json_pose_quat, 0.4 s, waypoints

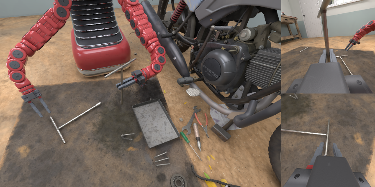R 564 -427 94, 61 24 -75, 37 -93 0, 32. L 666 5 279, 26 -97 -1, -97 -26 0, 10. Camera 1141 -82 794, -59 26 -77, 35 93 4
{"right": {"position": [0.564, -0.427, 0.094], "rotation": [0.065, -0.919, -0.179, -0.345], "gripper": 0.032}, "left": {"position": [0.666, 0.005, 0.279], "rotation": [0.426, 0.565, -0.433, 0.558], "gripper": 0.010}}

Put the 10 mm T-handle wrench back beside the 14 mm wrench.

{"right": {"position": [0.567, -0.423, 0.036], "rotation": [0.065, -0.919, -0.178, -0.345]}, "left": {"position": [0.665, 0.005, 0.230], "rotation": [0.426, 0.564, -0.433, 0.559], "gripper": 0.000}}
